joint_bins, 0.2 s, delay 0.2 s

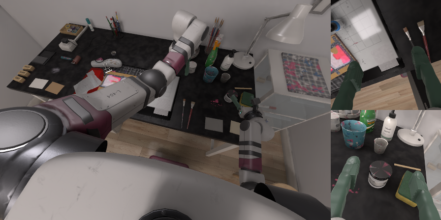R joints 2 12 93 31 -26 159, 540 -290 139, 93 16 -33, 17 -98 0, 79. L joints 63 -10 50 4 -109 -165, 563 67 238, 0 0 -100, -18 -98 0, 78. Torso joints 878. Camera 110 15 705, 42 11 -90, 25 -97 0

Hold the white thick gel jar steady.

128 128 128 128 128 128 201 127 128 129 128 128 128 199 114
